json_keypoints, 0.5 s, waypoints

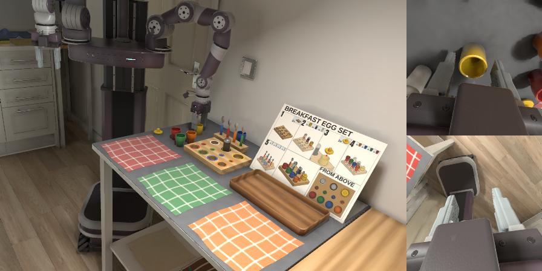R 327 -221 1116, 0 1 -100, 0 -100 -1, 55. L 171 408 846, 0 -1 -100, 74 -68 0, 58. Base. Camera 1655 275 1474, -90 10 -42, 6 99 11
{"right": {"points": [327.0, -221.9, 1236.5, 326.7, -183.5, 1116.7, 326.9, -258.7, 1116.2]}, "left": {"points": [171.7, 409.0, 966.0, 200.0, 381.9, 846.1, 142.8, 434.4, 845.9]}, "base": [0.0, 0.0, 0.000]}

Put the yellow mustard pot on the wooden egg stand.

{"right": {"points": [326.7, -222.3, 1236.4, 326.4, -183.9, 1116.7, 326.6, -259.0, 1116.1]}, "left": {"points": [171.2, 408.5, 959.2, 185.0, 395.1, 839.2, 157.2, 420.6, 839.2]}, "base": [0.0, 0.1, 0.000]}
